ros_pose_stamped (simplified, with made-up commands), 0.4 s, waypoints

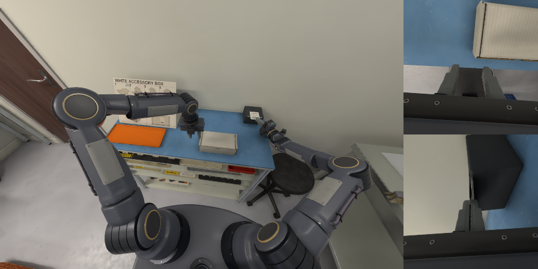R 733 -266 80, 87 50 -5, -5 -2 -100, 0. L 484 107 151, 9 -8 -99, 0 -100 8, 38. Base. Head 8 50. Camera 50 10 702, 63 9 -77, 14 -99 0
right_pose: {position: {x: 0.7328, y: -0.2658, z: 0.0796}, orientation: {x: -0.626, y: 0.365, z: -0.343, w: 0.598}}
right_gripper: {position: 0.0004}
left_pose: {position: {x: 0.4837, y: 0.1071, z: 0.1510}, orientation: {x: 0.998, y: 0.000, z: 0.043, w: 0.041}}
left_gripper: {position: 0.0377}
base: {forward: 0.0000, left: 0.0000, turn_left: 0.000}
head: {pan: 0.139, tilt: 0.880}

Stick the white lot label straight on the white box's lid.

right_pose: {position: {x: 0.6791, y: -0.2431, z: 0.1096}, orientation: {x: -0.626, y: 0.364, z: -0.345, w: 0.597}}
right_gripper: {position: 0.0031}
left_pose: {position: {x: 0.4838, y: 0.1071, z: 0.1512}, orientation: {x: 0.998, y: 0.000, z: 0.043, w: 0.041}}
left_gripper: {position: 0.0287}
base: {forward: -0.0001, left: 0.0001, turn_left: 0.000}
